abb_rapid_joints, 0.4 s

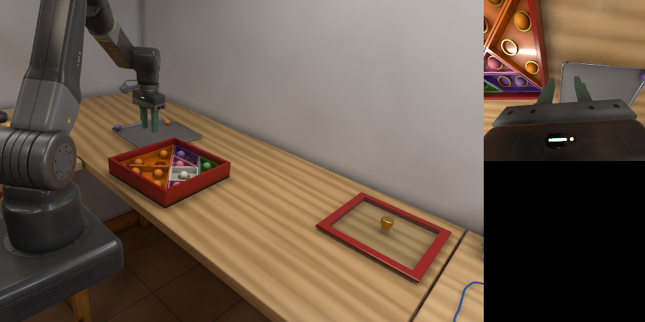R joints -40 40 85 0 55 31, 493 272 94, 0 -1 -100, -16 99 -1, 38. Torso joints 485. Base. Camera -121 -704 538, 67 59 -44, 69 -72 9
MoveAbsJ [-39.5,40.3,84.6,-0.3,55.3,30.7], vmax, fine, tool0;
g_MoveTo 38.4;
Set_torso [484.7];
Set_base [0.0,0.0,0.0];

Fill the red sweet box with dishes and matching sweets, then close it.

MoveAbsJ [-48.2,47.6,70.7,0.0,61.5,36.1], vmax, fine, tool0;
Set_base [-0.1,-0.1,0.0];
